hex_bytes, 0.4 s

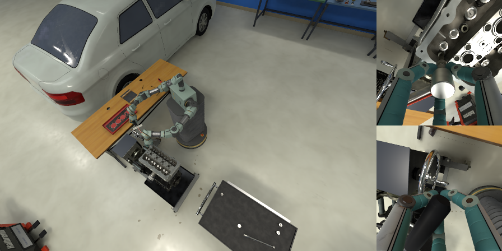R -795 1585 975, -20 97 -13, 78 24 58, 4, tips 0 -10 146, 9 5 147, -8 3 146. L -548 1553 648, -10 98 -15, 56 -6 -82, 15, tips 0 21 146, 12 -5 145, -12 -6 145. Base. Camera 2515, -7 87 49, 100 9 0

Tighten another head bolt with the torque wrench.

79FBA6819805828A3CFB28008008008008008007ED82680F8108028067FD7C1A44D02800800800800800800800800800800800800
